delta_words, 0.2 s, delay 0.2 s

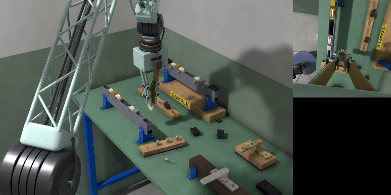R 18 833 1418, 1 100 2, 84 -2 55, 12. Base. Camera 991, 0 50 86, 100 0 0

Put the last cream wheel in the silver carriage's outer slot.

R left 44 up 17 near 47 tipnear 1 tipleft 1 close 4 B500500500
